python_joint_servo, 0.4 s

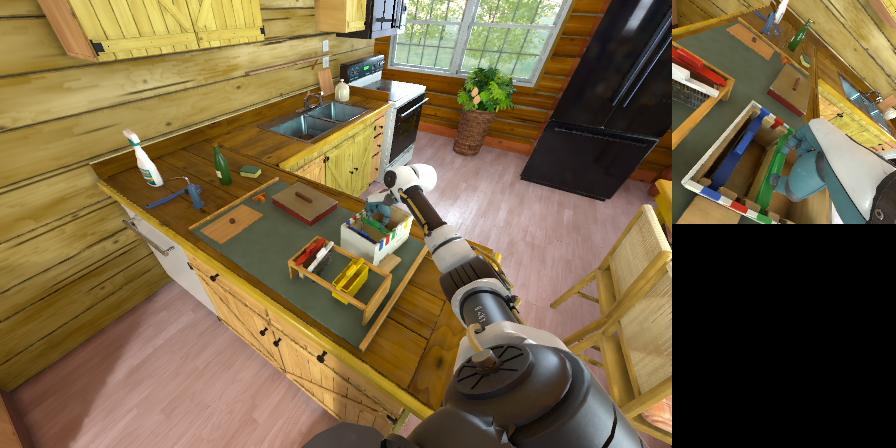R joints 29 48 71 57 -72 -24, 517 -553 964, -1 0 -100, 99 16 -2, 19, tips 15 23 124, 15 70 125, 6 45 63, -10 43 56, -22 42 51. Torso joints 406. Base. Head -36 40. Camera 65 -57 1518, 61 -45 -65, -59 -81 0
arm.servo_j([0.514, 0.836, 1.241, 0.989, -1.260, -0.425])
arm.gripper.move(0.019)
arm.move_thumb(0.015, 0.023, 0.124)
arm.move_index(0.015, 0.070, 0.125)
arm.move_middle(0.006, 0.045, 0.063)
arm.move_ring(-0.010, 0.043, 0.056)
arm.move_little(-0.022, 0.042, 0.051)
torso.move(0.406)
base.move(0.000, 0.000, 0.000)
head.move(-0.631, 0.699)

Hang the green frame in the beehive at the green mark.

arm.servo_j([0.510, 0.830, 1.234, 0.986, -1.251, -0.429])
arm.gripper.move(0.004)
arm.move_thumb(0.016, 0.036, 0.121)
arm.move_index(0.016, 0.058, 0.123)
head.move(-0.630, 0.699)
